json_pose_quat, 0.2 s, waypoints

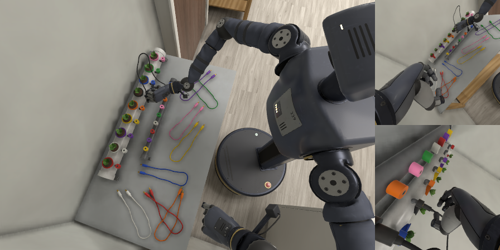R 638 -332 142, 82 -55 -18, 56 83 0, 6, tips 18 32 107, 18 63 108, 7 43 74, -10 40 66, -21 39 60. L 381 282 401, 0 0 -100, -77 64 0, 11, tips 17 -29 106, 17 -66 108, 6 -43 74, -10 -40 66, -22 -39 60. Base. Camera 429 223 1106, 2 -33 -94, -99 11 -5
{"right": {"position": [0.638, -0.332, 0.142], "rotation": [0.611, 0.224, 0.736, -0.186], "gripper": 0.006, "thumb": [0.018, 0.032, 0.107], "index": [0.018, 0.063, 0.108], "middle": [0.007, 0.043, 0.074], "ring": [-0.010, 0.040, 0.066], "little": [-0.021, 0.039, 0.060]}, "left": {"position": [0.381, 0.282, 0.401], "rotation": [0.000, -0.423, 0.906, 0.000], "gripper": 0.011, "thumb": [0.017, -0.029, 0.106], "index": [0.017, -0.066, 0.108], "middle": [0.006, -0.043, 0.074], "ring": [-0.010, -0.040, 0.066], "little": [-0.022, -0.039, 0.060]}, "base": [0.000, 0.000, 0.000]}

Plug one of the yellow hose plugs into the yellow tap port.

{"right": {"position": [0.610, -0.314, 0.162], "rotation": [0.504, 0.278, 0.799, -0.176], "gripper": 0.011, "thumb": [0.018, 0.028, 0.107], "index": [0.018, 0.066, 0.108], "middle": [0.007, 0.043, 0.075], "ring": [-0.010, 0.040, 0.065], "little": [-0.021, 0.039, 0.059]}, "left": {"position": [0.380, 0.282, 0.401], "rotation": [-0.001, -0.426, 0.905, 0.001], "gripper": 0.010, "little": [-0.021, -0.039, 0.060]}, "base": [0.000, 0.000, -0.001]}
